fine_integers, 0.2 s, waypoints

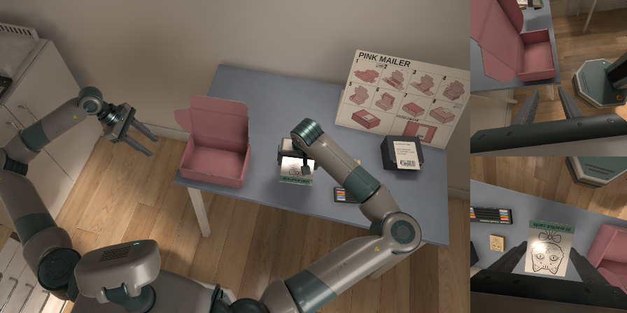R 612 -292 127, 20 0 -98, -8 100 -1, 109. L 559 219 140, 2 -57 -82, -100 -3 0, 50. Base. Camera -22 -260 1207, 49 15 -86, 24 -97 -3
61226,-29158,12734,-1158,29365,-47,10916,55893,21874,13976,19075,-18553,5902,5007,0,0,0

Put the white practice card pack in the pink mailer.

57575,-23342,12606,-719,28154,83,9034,55910,21877,14005,19080,-18555,5905,5007,-8,-1,0
